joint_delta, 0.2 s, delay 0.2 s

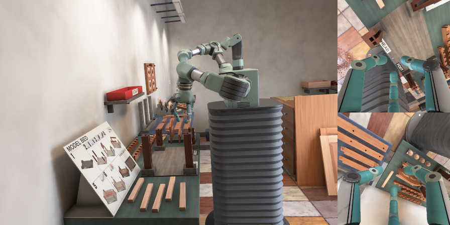R joints -15 132 27 117 -78 93 101, 363 -321 341, 0 0 -100, 0 100 0, 52, tips 0 -34 147, 29 17 147, -29 17 147. L joints 109 81 -86 131 -117 120 9, 335 366 249, 11 -7 -99, 99 -2 11, 34, tips 0 25 146, 21 -12 145, -22 -13 145. Torso joints 353. Base. Camera 238 1597 506, 13 -98 -17, -99 -12 -8

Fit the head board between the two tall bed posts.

R501499500502500500501501t500500500i500500500m500500500 L440281522527517432779506t500502501i503499501m498498501
